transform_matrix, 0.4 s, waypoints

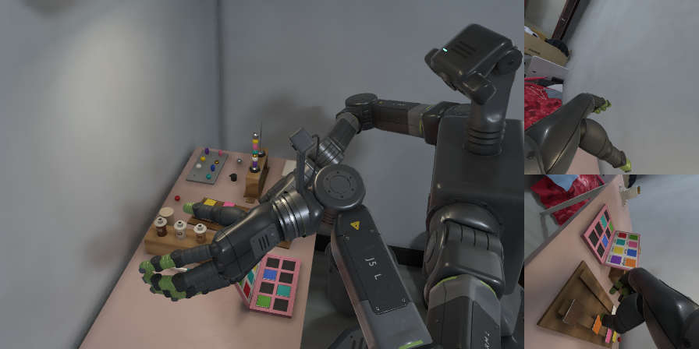R 473 8 52, 62 -3 -79, 5 100 0, 23, tips 15 20 124, 15 74 125, 6 43 74, -10 40 66, -21 39 59. L 445 468 417, 96 8 -25, 8 -100 1, 96, tips 15 12 123, 21 -106 124, 4 -106 125, -13 -107 122, -28 -104 102. Base. Camera 205 805 824, 27 -75 -60, -93 -36 3
right matrix: -0.787 0.050 0.615 0.473 0.041 0.999 -0.028 0.008 -0.616 0.003 -0.788 0.052; gripper: 0.023; thumb: 0.015 0.020 0.124; index: 0.015 0.074 0.125; middle: 0.006 0.043 0.074; ring: -0.010 0.040 0.066; little: -0.021 0.039 0.059
left matrix: 0.252 0.081 0.964 0.445 0.026 -0.997 0.077 0.468 0.967 0.005 -0.253 0.417; gripper: 0.096; thumb: 0.015 0.012 0.123; index: 0.021 -0.106 0.124; middle: 0.004 -0.106 0.125; ring: -0.013 -0.107 0.122; little: -0.028 -0.104 0.102
base: 0.000 0.000 0.000

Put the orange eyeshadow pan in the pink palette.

right matrix: -0.781 0.111 0.615 0.514 0.084 0.994 -0.073 -0.024 -0.619 -0.005 -0.785 0.045; thumb: 0.015 0.021 0.124; index: 0.015 0.073 0.125; little: -0.021 0.039 0.058
left matrix: 0.251 0.081 0.965 0.445 0.026 -0.997 0.077 0.468 0.968 0.005 -0.252 0.417
